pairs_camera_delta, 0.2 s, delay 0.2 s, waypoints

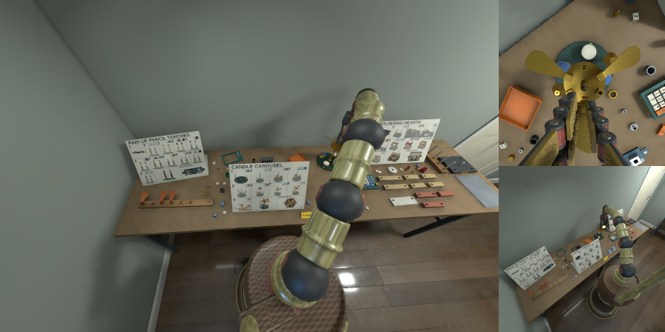R 557 -158 1013, 0 61 79, 89 37 -28, 11. Base. Camera 938, 0 -61 -79

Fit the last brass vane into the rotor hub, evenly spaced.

position x=+1 y=+4 z=+5 rotation rx=+0.0 ry=+0.2 rz=+0.0 grip=-3 | base forward=+0 left=+0 turn_left=+0.0
